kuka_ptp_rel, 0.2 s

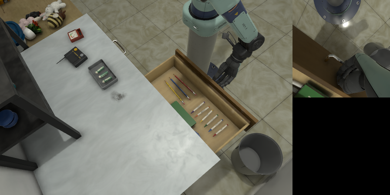R joints -38 59 43 128 -104 64 -18, 231 294 87, 93 0 -38, -38 0 -93, 0, tips 16 47 120, 21 59 126, 4 58 125, -12 59 121, -28 61 109. Camera 697 554 940, -17 -42 -89, -80 59 -12

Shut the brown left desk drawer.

PTP_REL {A1 4.81, A2 -1.21, A3 -2.36, A4 -2.59, A5 -1.77, A6 -4.30, A7 -5.92}
GRIP(15.6)
SET_thumb({thumb_x 0.3, thumb_y -5.1, thumb_z 0.7})
